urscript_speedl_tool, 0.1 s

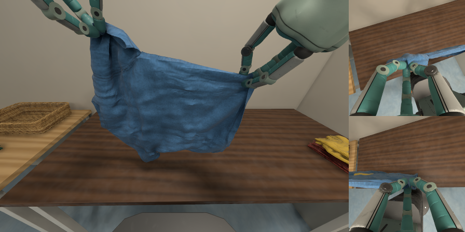R 156 60 253, -21 80 56, 75 50 -44, 1, tips 0 -6 148, 7 7 148, -8 7 149. L -141 -26 254, 21 80 56, 95 -31 10, 1, tips 0 8 147, 9 -5 146, -5 -4 147. Base. Head 0 32. Camera 1305, 0 53 85, 100 0 0

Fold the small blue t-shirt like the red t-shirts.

speedl(in_tool([0.006, 0.008, -0.001, 0.02, 0.00, 0.01]), a=5) # right
rq_move(161) # right
set_thumb([0.000, 0.000, 0.000]) # right
set_index([0.000, 0.000, 0.000]) # right
set_middle([0.000, 0.000, 0.000]) # right
speedl(in_tool([-0.002, 0.010, 0.002, 0.00, 0.00, 0.00]), a=5) # left
rq_move(173) # left
set_thumb([0.000, 0.000, 0.000]) # left
set_index([0.000, 0.000, 0.000]) # left
set_middle([0.000, 0.000, 0.000]) # left
set_base([-0.136, -0.207, -0.01])
set_head([0.00, 0.00])
